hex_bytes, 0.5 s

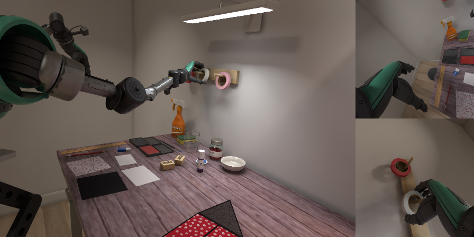R 123 83 1217, 85 26 46, -21 -63 75, 70, tips 15 6 124, 20 89 125, 4 91 125, -13 86 122, -27 86 110. L -417 88 1035, 0 100 0, -21 0 -98, 96, tips 15 12 123, 21 -106 124, 4 -106 125, -13 -107 122, -28 -104 102. Camera 449, 1 25 97, 100 -5 0

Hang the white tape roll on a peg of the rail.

8387F384880280D7F26E5800800800800800800800800800800800800800800800800800800800800800000800800800800800800800800800800800800800800800
